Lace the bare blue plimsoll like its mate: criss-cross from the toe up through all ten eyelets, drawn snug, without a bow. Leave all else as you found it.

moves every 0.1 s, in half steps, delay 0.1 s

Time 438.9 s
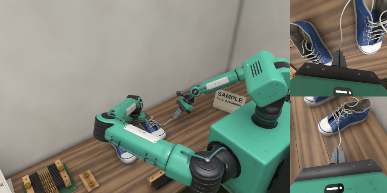C536 R545747533443578475459500591001e659663536 L485744498502600494600499507002e464656417

R500484567498488502500e486520501 L467478501515532493500e482498471
R500486567500486502500 L465492501515532493500e484514471
R501486565500486502500 L467498501515532495500e487518476
R501488565500488502500 L467502499517532494500
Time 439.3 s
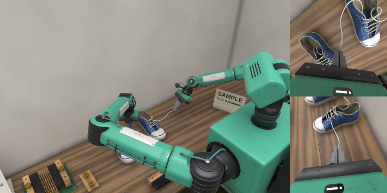C536 R545744548445577468450500587001e658667536 L478739499507600503598494483002e461654410

R505488564500488502500 L469500498517532492500
R516488558500490502500e473508497 L467498499515534493500
R530494547500494500500e485504499 L467500501515534495500
R536496537 L469500500517532494500
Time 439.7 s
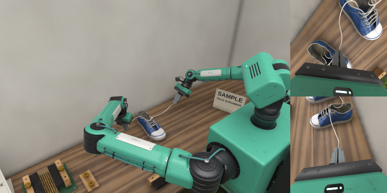C536 R547742562447576463443500582001e653671536 L471740500514598513590492458002e457657404

R534500524 L469502498515532495500
R521496512 L469498500515532493500
L469500498515532493500
L469502498515534495500
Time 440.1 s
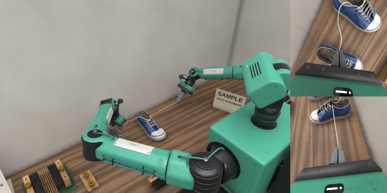C536 R553742567447577463443500582001e655671536 L464740500523595519577494436002e456662399

L467500497517534494500
L461502488515528495500
L453506479511522496500
L454508473506514499500
